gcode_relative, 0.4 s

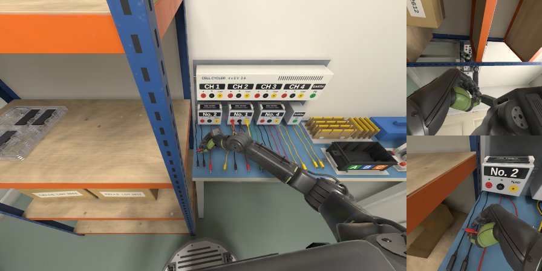R 532 -70 15, -2 64 -77, 100 -4 -6, 6, tips 15 32 125, 16 63 126, 6 44 74, -10 40 66, -21 39 60. L 69 212 47, -6 -75 66, -96 22 15, 10, tips 15 -34 125, 21 -59 126, 4 -59 126, -13 -60 122, -28 -62 109. Base. Head -9 49. Camera 97 -12 608, 65 -10 -75, -15 -99 0

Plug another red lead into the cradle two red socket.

T1 G91 G1 X0.5 Y-0.1 Z0.5 A0.0 B0.0 C0.0 S0.0
T1 M100 (thumb) 1.1 5.4 -2.7
T1 M100 (index) 1.8 -7.4 -2.3
T1 M100 (little) -0.4 0.5 -1.0
T2 G91 G1 X0.0 Y0.0 Z0.0 A0.0 B0.0 C0.0 S9.8
